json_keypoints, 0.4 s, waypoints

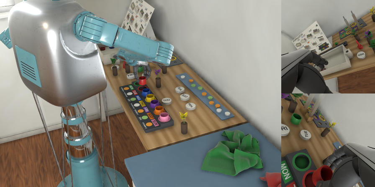R 392 -100 92, 0 0 -100, 100 -4 0, 35, tips 15 21 124, 21 71 125, 4 72 126. L 311 388 276, 0 0 -100, -100 0 0, 96, tips 15 12 123, 21 -106 124, 4 -106 125. Base. Camera -688 -1311 983, 56 64 -52, 72 -69 -8
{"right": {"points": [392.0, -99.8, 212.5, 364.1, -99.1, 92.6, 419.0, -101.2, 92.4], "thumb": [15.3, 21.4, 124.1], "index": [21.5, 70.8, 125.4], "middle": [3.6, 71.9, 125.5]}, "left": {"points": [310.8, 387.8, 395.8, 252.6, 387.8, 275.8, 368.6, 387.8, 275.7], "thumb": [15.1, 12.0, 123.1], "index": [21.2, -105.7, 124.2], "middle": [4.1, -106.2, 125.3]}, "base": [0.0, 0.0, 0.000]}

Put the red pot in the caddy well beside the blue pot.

{"right": {"points": [391.9, -99.0, 189.1, 371.5, -98.4, 69.1, 411.8, -99.8, 69.1], "thumb": [16.0, 30.6, 122.5], "index": [20.8, 64.7, 124.1], "middle": [3.9, 68.8, 124.3]}, "left": {"points": [310.6, 387.6, 395.8, 252.5, 387.5, 275.9, 368.5, 387.5, 275.8]}, "base": [-0.1, -0.2, 0.000]}
